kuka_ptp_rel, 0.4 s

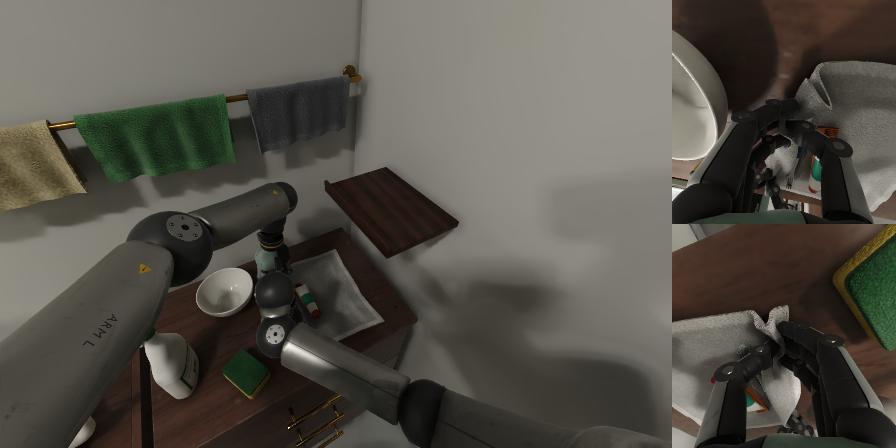R joints 26 -5 -57 86 56 -109 -97, 474 68 21, 7 2 -100, -15 99 1, 4, tips 0 -14 145, 23 2 146, 0 8 147, -23 0 147. L joints 85 -7 -130 33 -71 29 -114, 640 100 38, -10 10 -99, 35 -93 -13, 2, tips 0 10 144, 23 6 143, 0 -10 148, -23 2 144. Torso joints 773. Base. Head -8 42. Camera 138 -11 706, 73 -10 -67, -14 -99 0

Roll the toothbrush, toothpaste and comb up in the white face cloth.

R: GRIP(0.0)
R: SET_thumb({thumb_x 0.0, thumb_y 9.7, thumb_z -4.0})
R: SET_index({index_x 0.0, index_y -4.2, index_z -1.6})
R: SET_middle({middle_x 0.0, middle_y -4.6, middle_z -1.7})
R: SET_ring({ring_x 0.0, ring_y -4.7, ring_z -2.1})
L: PTP_REL {A1 0.02, A2 0.04, A3 0.05, A4 0.07, A5 0.00, A6 -0.06, A7 0.02}
L: GRIP(0.0)
